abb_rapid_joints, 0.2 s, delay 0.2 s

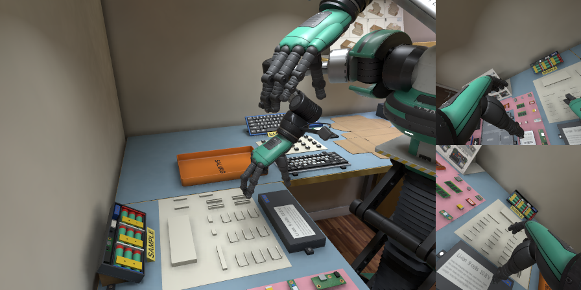R joints 83 57 -90 127 41 -78 82, 459 -148 130, -1 0 -100, 99 -10 -1, 96, tips 15 -13 123, 24 106 124, 6 106 125, -10 40 66, -22 39 59. L joints 97 13 -56 91 52 -110 60, 519 -9 408, 0 0 -100, -100 0 0, 96, tips 15 12 123, 21 -106 124, 4 -106 125, -13 -107 122, -28 -104 102. Torso joints 261. Base. Camera 833 347 531, -39 -82 -41, -90 44 -3
T_ROB_R: MoveAbsJ [83.4,57.4,-90.4,127.4,41.5,-78.2,82.1], vmax, fine, tool0;
T_ROB_R: g_MoveTo 96.0;
T_ROB_R: Set_thumb [15.0,-12.6,122.9];
T_ROB_R: Set_index [23.8,106.0,124.0];
T_ROB_R: Set_middle [6.5,105.8,124.9];
T_ROB_R: Set_ring [-9.9,39.9,65.6];
T_ROB_R: Set_little [-21.8,39.4,59.2];
T_ROB_L: MoveAbsJ [96.8,13.4,-55.9,91.0,52.5,-110.4,59.7], vmax, fine, tool0;
T_ROB_L: g_MoveTo 96.0;
T_ROB_L: Set_thumb [15.0,12.0,123.1];
T_ROB_L: Set_index [21.1,-105.7,124.2];
T_ROB_L: Set_middle [4.0,-106.2,125.3];
T_ROB_L: Set_ring [-12.6,-106.9,121.5];
T_ROB_L: Set_little [-28.1,-104.4,102.2];
Set_torso [261.1];
Set_base [0.0,0.0,0.0];

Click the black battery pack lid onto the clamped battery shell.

T_ROB_R: MoveAbsJ [84.1,57.3,-89.6,127.0,42.5,-78.2,80.9], vmax, fine, tool0;
T_ROB_R: Set_thumb [14.8,-12.7,123.0];
T_ROB_R: Set_index [23.8,106.2,123.9];
T_ROB_R: Set_middle [6.4,106.0,124.9];
T_ROB_R: Set_ring [-9.9,39.8,65.6];
T_ROB_R: Set_little [-21.5,38.7,58.8];
Set_base [0.1,-0.1,0.0];
